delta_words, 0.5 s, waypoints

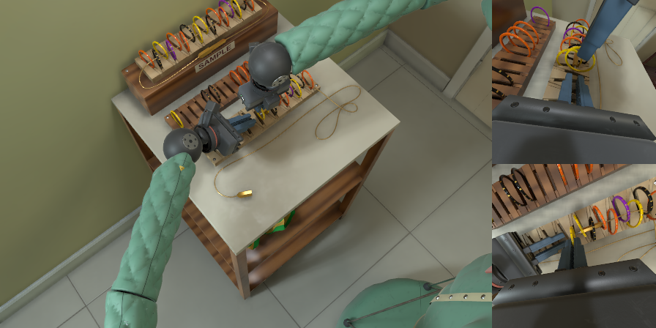R 12 934 584, -9 98 15, 87 0 50, 3. L -18 981 570, 70 43 57, 63 0 -78, 10. Camera 1017, -2 91 42, 100 2 0

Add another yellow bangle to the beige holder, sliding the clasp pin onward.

R down 5 tipaway 0 close 3 L away 1 tipaway 0 open 1
